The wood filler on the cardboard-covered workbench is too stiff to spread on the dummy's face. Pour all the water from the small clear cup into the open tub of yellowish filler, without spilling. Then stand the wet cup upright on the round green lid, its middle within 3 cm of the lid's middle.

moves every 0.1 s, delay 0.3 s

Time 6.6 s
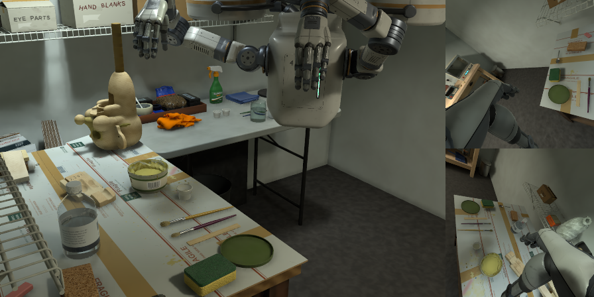C522 R456555567501600501479501402096t515488623i521606624m504606625r487607622l472604602e461551641 L545558501500600500521500598096t515512623i521394624m504394625r487393622l472396602e607541547

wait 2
Ri501500500r500489501l500498501
Ri502500500m501500500r500458494l502476507
Ri502500500m502500500r502437467l506446496
Rm502500500r503450448l507439468
Rr502477457l505462455
Rl501489465
Rl500500486
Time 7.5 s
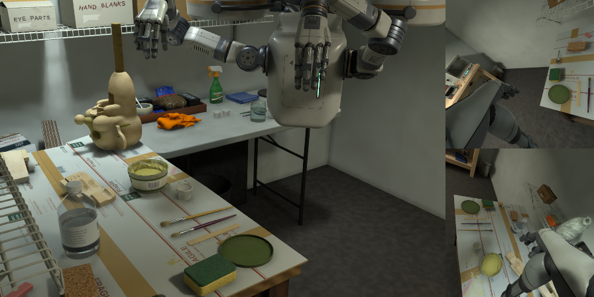C522 R456555567501600501479501402096t515488623i523605624m505606625r488562613l474576609e461551641 L545558501500600500521500598096t515512623i521394624m504394625r487393622l472396602e607541547

Rt500501500i501499500m500499500r500501495l500501494
R500504498499501499500t500512501i500485501m500488500
R501510496498504499500i500485501
R501519493497508498500t500514501i500487500m500488500
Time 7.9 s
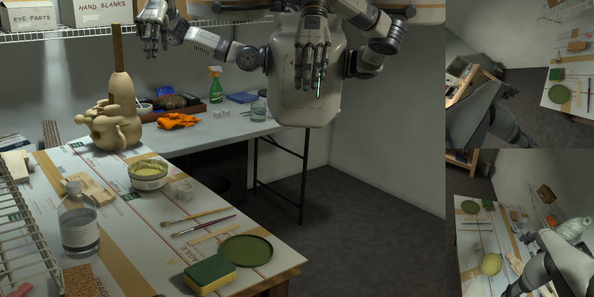C522 R456555567501600501479501402096t515488623i523606624m506606625r490539570l478538563e461551641 L545558501500600500521500598096t515512623i521394624m504394625r487393622l472396602e607541547

R502529489496511496500t500511500i500496500m500489500
R504536487495513495500t500506500i500495500m500495500
R506539485494515494500t500504500m500495500
R508539485493516494500t500504500i500498500m500499500l501500499
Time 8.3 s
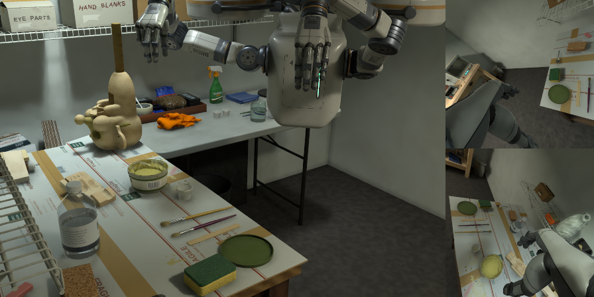C522 R456559566502600498473498404077t515500624i523590625m506594625r490540566l478539560e460556641 L545558501500600500521500598096t515512623i521394624m504394625r487393622l472396602e607541547

R509538486494516495500t500509500i500497500m500496500r500500498l501500498
R510538487494516495500t500502500i500498500m500499500r500500499l500500499
R510537488494516494500t500498500i501500500r500500501
R511537488494516494500i500501500r500500501l500500501e510531500
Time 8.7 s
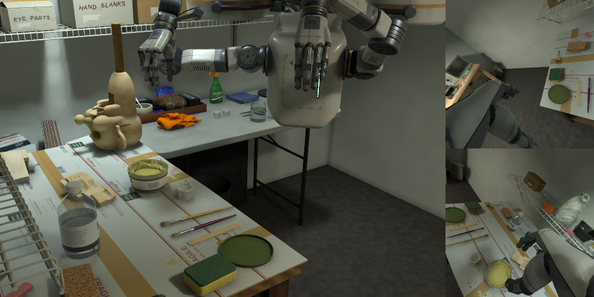C522 R459576559509599487452493412063t515508624i523586625m506587625r490540566l479539560e457578634 L545558501500600500521500598096t515512623i521394624m504394625r487393622l472396602e607541547

R511536487494516494500t500497500
R512535488494516495500i500501500
R512535489493516495500
R511534489493516494500
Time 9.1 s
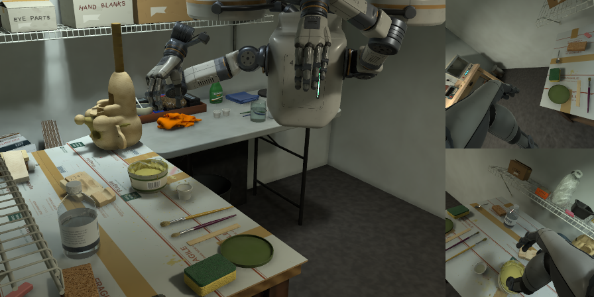C522 R463592553513596476432491428061t515510624i524585625m506586625r490540566l478539559e460595631 L545558501500600500521500598096t515512623i521394624m504394625r487393622l472396602e607541547

R511533489493516494500
R510532489494516495500
R510532490494516495500
R509531490493516494500
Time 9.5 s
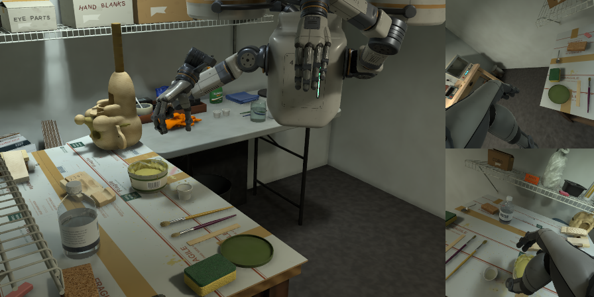C522 R468606549513593465417490445062t515508624i524585625m506586625r490540566l479539560e466606631 L545558501500600500521500598096t515512623i521394624m504394625r487393622l472396602e607541547

R507530490493516494500
R505528491494514495500
R504524493495512496500e515515496
R502517495497510497500e510510496
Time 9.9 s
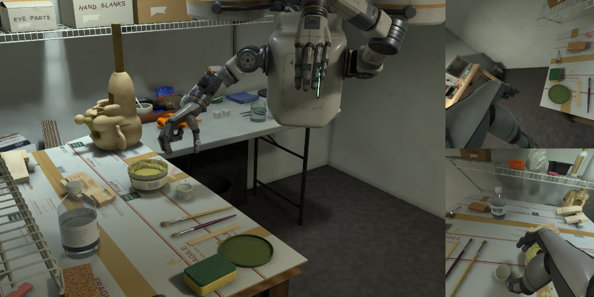C522 R473620544510588453406493467062t515508624i524586625m506586625r490540566l479539560e473616630 L545558501500600500521500598096t515512623i521394624m504394625r487393622l472396602e607541547

R501511496498507498500
R501506498499504499500
R500503499499501499500
hold
